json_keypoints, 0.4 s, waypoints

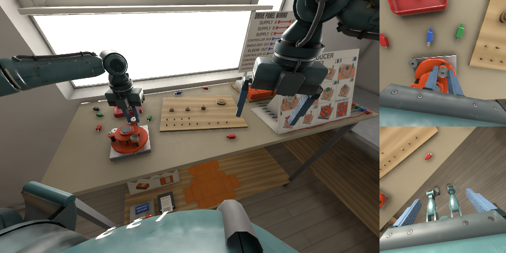R 407 -86 219, 0 0 -100, 0 -100 0, 110. L 450 339 81, 0 0 -100, 24 -97 0, 23. Base. Camera 109 21 425, 71 19 -68, 26 -97 0
{"right": {"points": [407.4, -86.1, 339.4, 407.4, -21.0, 219.4, 407.4, -151.0, 219.3]}, "left": {"points": [450.2, 339.1, 201.5, 454.9, 318.3, 81.4, 444.4, 360.1, 81.5]}, "base": [0.0, 0.0, 0.000]}

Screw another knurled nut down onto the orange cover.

{"right": {"points": [407.6, -85.8, 339.2, 407.6, -20.8, 219.3, 407.6, -150.8, 219.2]}, "left": {"points": [451.1, 339.0, 201.5, 441.6, 311.8, 81.4, 459.7, 367.0, 81.5]}, "base": [0.0, -0.1, 0.000]}
